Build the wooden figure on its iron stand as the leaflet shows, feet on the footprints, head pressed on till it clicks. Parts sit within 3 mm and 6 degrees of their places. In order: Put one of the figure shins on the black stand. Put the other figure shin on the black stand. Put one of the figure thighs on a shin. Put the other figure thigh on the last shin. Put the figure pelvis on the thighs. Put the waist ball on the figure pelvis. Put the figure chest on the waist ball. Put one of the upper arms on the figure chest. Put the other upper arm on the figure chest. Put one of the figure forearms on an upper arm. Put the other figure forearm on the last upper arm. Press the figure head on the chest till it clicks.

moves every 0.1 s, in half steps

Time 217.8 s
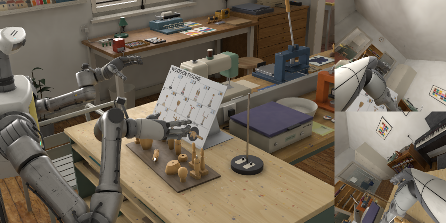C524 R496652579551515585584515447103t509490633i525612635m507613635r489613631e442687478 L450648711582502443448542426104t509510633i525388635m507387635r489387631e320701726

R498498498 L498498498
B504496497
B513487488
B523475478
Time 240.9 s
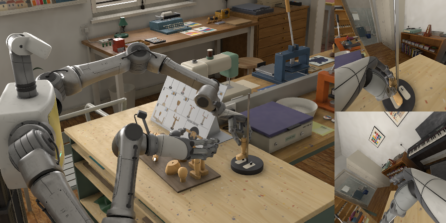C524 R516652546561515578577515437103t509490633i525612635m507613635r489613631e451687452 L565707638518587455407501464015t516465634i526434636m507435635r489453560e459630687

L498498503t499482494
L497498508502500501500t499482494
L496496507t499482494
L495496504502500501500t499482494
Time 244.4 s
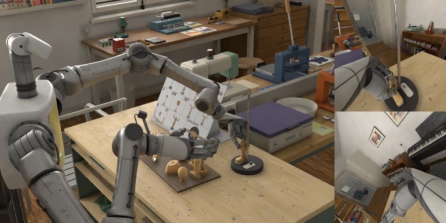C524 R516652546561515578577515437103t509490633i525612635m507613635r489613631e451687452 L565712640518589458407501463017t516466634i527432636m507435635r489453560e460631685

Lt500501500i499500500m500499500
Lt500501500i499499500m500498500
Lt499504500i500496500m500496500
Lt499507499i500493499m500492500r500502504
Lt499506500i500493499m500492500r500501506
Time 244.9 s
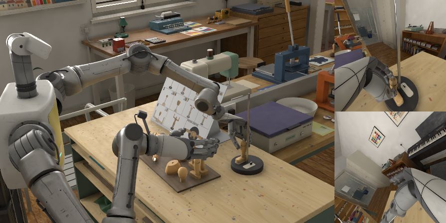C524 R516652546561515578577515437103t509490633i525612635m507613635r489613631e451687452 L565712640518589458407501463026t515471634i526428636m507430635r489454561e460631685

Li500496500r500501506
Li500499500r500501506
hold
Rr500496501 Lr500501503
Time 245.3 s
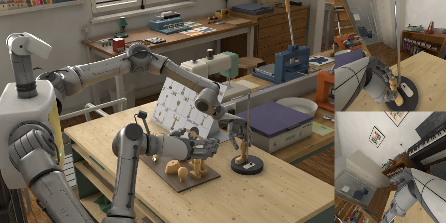C524 R516652546561515578577515437103t509490633i525612635m507613635r489613631e451687452 L565712640518589458407501463034t514475634i526424635m507424635r489456569e460631685

Rr499475498 Lr500501502
Ri501500500r499439478
Rr500438450
Rr502463445
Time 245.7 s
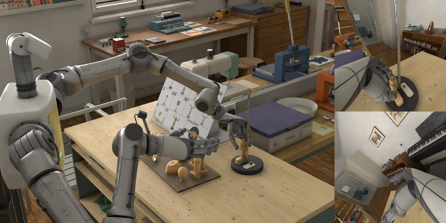C524 R516652546561515578577515437103t509490633i526612635m507613635r488552608e451687452 L565712640518589458407501463034t514475634i526424635m507424635r489457571e460631685

hold
hold
Rr501500496
R497502508499502502500t501504501i500497501m500498500 L495492504
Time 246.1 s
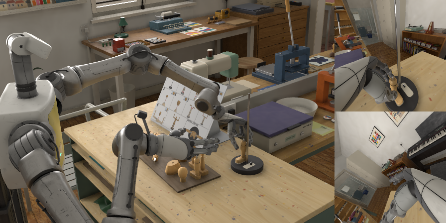C524 R516652546561515578577515437103t509490633i526612635m507613635r489543572e451687452 L565712640518589458407501463034t514475634i526424635m507424635r489457571e460631685

R498518525495506504500t501508501i500494501m500494500r500500499 L492476516
R500534545492512509500t502510500i500491500m500491500 L488462530
R501544558490516512500t502510500i500490500m500490500 L485456535498498499500
R501548569488518516500t502510500i500491499m500489500e580486579 L482454536497496498500
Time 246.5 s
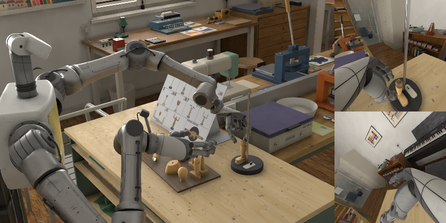C524 R517659554565522572571516431085t511501634i526602636m506604635r489543571e460690463 L563705645518589458407501463034t514475634i526424635m507424635r489457571e457627690

R498552574487518517500t502510500i500491500m500489500e601406562 L477450535495492497500
R498556574484522518500t502510500i500490500m500489500e611364571 L471442538492488495500
R495556568484522518500t502510500i500490500m500489500e597382590 L465440540490486494500
R491546563486516515500t502510500i500489500m500489500e577392592 L467448533492488495500e468452520
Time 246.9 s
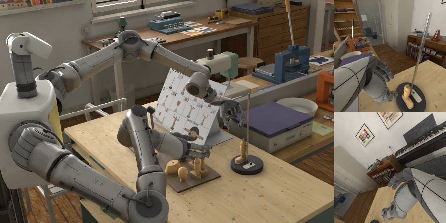C524 R517671569572536559558516420059t513513634i526589636m506589635r489543571e481669479 L558694653525585454411503455034t514475634i526424635m507424635r489457571e449617696

R491536548489512514500t502509500i500489500m500489500e562358582 L471460524493490496500e476462511
R495530537490512512500t500501500i500499500m500499500e550350582 L475462517494490494500e477466509
R495530537489514514500t501513498i499493499m500494498r500500498e535380591 L473462521492488495500e473470513
R490542557485516519500t500499500i500497500m500497500r501500500e529402630 L465448530488484492500e458462521
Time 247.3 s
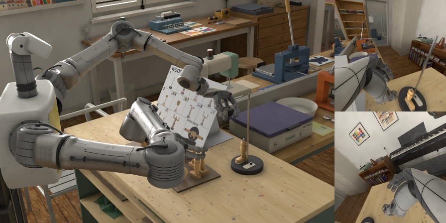C524 R516679578575545550549514414043t514522634i525581635m506581635r489543571e491642498 L553686658533581452415504448034t514475634i526424635m507424635r489457571e443608699

R483554579482522521500t500502500i500496500m500496500r500500501e520424662 L453434541485478490500
R475558591481526523500t500506500i500496500m500497500r500501500e505452679 L447424547486476489500
R473560594481528523500t502522495i499490498m500492497r500500497e491484670 L446422548484476488500
R471558591481526523500t500499500i500501500m500500501r500499500e478500657 L447422547484476488500
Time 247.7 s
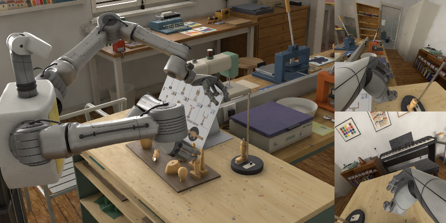C524 R512692595574560529531508405025t516532633i525573635m506575634r489544570e493631533 L544671668548572450425504434034t514475634i526424635m507424635r489457571e428601708

R470554585482524524500m500503501r500499501e467498645 L449422543483474489500
R473542568487520520500i501506501r500500502e464498620 L451424540483476489500
R479528551491516514500e469502587 L454428539486478489500
R488514526495508508500e482502543 L461440532489482491500
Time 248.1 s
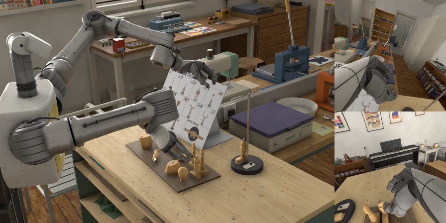C524 R507702610569572510514500401036t514524634i526577635m507577635r489543571e486631559 L534655678563561452438502422034t514475634i526424635m507424635r489457571e412599715

R496504507 L472456522490486494500
R499500497 L485474509
hold
hold
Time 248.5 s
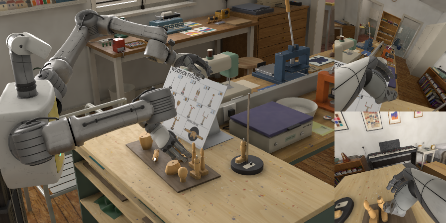C524 R506703611568573509514499401037t514524634i526577635m507577635r489543572e485631560 L531649681567557453443500418034t514475634i526424635m507424635r489457571e406599717

hold
hold
hold
R498496496 L499496494
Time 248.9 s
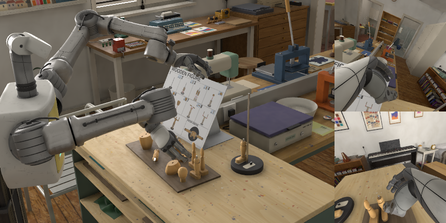C524 R506703611567573509514499401037t514524634i526577635m507577635r489543572e485631560 L531649681567557453443500418034t514475634i526424635m507424635r489457571e406599717

R499496494 L500496493
R498496496 L499498494
hold
hold
hold
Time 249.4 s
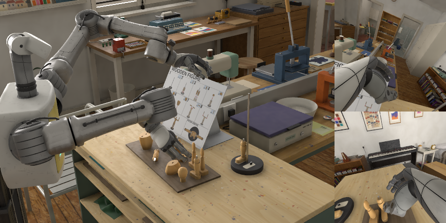C524 R506703611567573509514499401037t514524634i526577635m507577635r489543572e485631560 L531649681567557453443500418034t514475634i526424635m507424635r489457571e406599717

R513518499t500502500i500497500m500498500e493494515
R529536499i500499500m500499500e489490521
R534540503t501508499i499496499m500497499r500500498e488500526
R529534502t500501500i500499500m500498500r499500500e494514517
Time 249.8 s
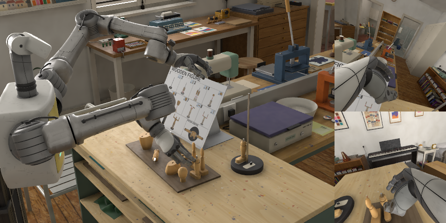C524 R511709611568573509514499401032t515527634i526575635m506576635r489543571e483630564 L531649681567557453443500418034t514475634i526424635m507424635r489457571e406599717

R526528500t500503500i500498500r500500499e498518506
R520526498t500508498i500495499m500496499r500501498
R511514498t500499500i500501500m500501500r500500501
R504504498t499496501i500502501m500501501
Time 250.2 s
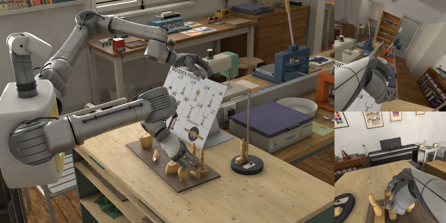C524 R516714612568573509514499401023t516533633i525571634m506573634r489544570e483633565 L531649681567557453443500418034t514475634i526424635m507424635r489457571e406599717

Ri500503501
Rt500499501i500499500m500499500
Rt501504500i500495500m500496500
R497498498500502500500t501505500i500495500m500495500
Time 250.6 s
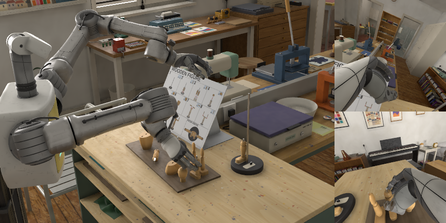C524 R516714612567573509514499401026t515530634i526571636m506572635r489543572e483633564 L531649681567557453443500418034t514475634i526424635m507424635r489457571e406599717

Rt501505500i500495500m500495500
Rt501504500i500494500m500495500
Ri500495500m500495500
Rt500499500i500494500m501500500
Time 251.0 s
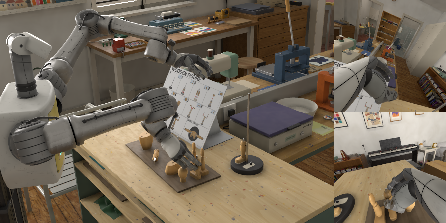C524 R516714612568573508513499401018t515532635i526566636m507568636r489543572e483633565 L531649681567557453443500418034t514475634i526424635m507424635r489457571e406599717

R499498497t500505499i500498499m500498499r500500499
Rt501513497i499496498m500495498r500500497
Rt502516496i499495498m499494498
Rt501513496r500500497
